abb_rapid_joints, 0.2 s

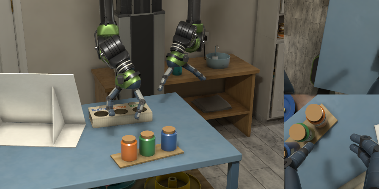R joints 12 30 82 29 -78 105, 733 -328 132, 32 -23 -92, -55 -84 2, 73, tips 0 -45 146, 12 45 146, -12 45 147. L joints -30 -1 120 19 -83 122, 466 2 94, 33 11 -94, 11 -99 -7, 126, tips 0 102 127, 12 -103 129, -12 -102 129. Torso joints 671. Base. Camera 2184 -733 807, -88 29 -37, 31 95 -1
T_ROB_R: MoveAbsJ [11.9,29.8,82.2,29.0,-77.9,105.1], vmax, fine, tool0;
T_ROB_R: g_MoveTo 73.3;
T_ROB_R: Set_thumb [0.0,-45.4,146.0];
T_ROB_R: Set_index [11.5,44.9,146.4];
T_ROB_R: Set_middle [-11.5,45.0,147.0];
T_ROB_L: MoveAbsJ [-29.7,-1.4,120.2,18.9,-82.9,121.7], vmax, fine, tool0;
T_ROB_L: g_MoveTo 126.1;
T_ROB_L: Set_thumb [0.0,102.0,127.4];
T_ROB_L: Set_index [11.5,-102.8,128.7];
T_ROB_L: Set_middle [-11.5,-101.9,128.8];
Set_torso [671.0];
Set_base [0.0,0.0,0.0];

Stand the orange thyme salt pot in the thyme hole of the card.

T_ROB_R: MoveAbsJ [10.3,39.6,65.7,25.1,-66.4,109.5], vmax, fine, tool0;
T_ROB_R: g_MoveTo 76.1;
T_ROB_R: Set_thumb [0.0,-47.0,146.0];
T_ROB_R: Set_index [11.5,46.1,146.1];
T_ROB_R: Set_middle [-11.5,46.4,146.9];
T_ROB_L: MoveAbsJ [-29.7,-1.4,120.2,19.0,-82.9,121.7], vmax, fine, tool0;
T_ROB_L: Set_thumb [0.0,102.6,126.9];
T_ROB_L: Set_index [11.5,-102.8,128.8];
T_ROB_L: Set_middle [-11.5,-102.0,128.7];
Set_base [0.0,0.1,0.0];
